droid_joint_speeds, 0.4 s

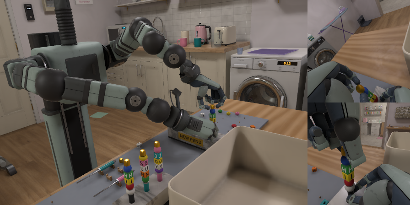R joints 91 10 70 60 15 -4 -18, 663 92 67, -6 74 -67, 100 8 0, 1, tips 12 28 104, 13 48 105, 6 37 57, -8 35 50. L joints 117 -10 43 50 73 -14 30, 661 103 140, 21 -13 -97, -51 -86 1, 11, tips 14 -22 90, 15 -56 91, 5 -36 63, -8 -34 56. Torso joints 642. Base. Camera 1002 -510 410, -66 68 -32, 74 67 -8

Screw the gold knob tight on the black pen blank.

[0.00, 0.00, 0.00, 0.00, 0.00, 0.00, 0.00, 1.00, 0.000, 0.000, 0.000, 0.000, 0.000, 0.000, 0.000, 0.000, 0.000, 0.000, 0.000, 0.000, 0.09, 0.19, 0.07, 0.31, -0.18, 0.14, -0.09, 0.97, -0.001, -0.004, 0.001, 0.000, 0.014, 0.000, 0.000, 0.000, 0.000, 0.000, 0.000, 0.000, 0.000, 0.000, 0.000, 0.000]
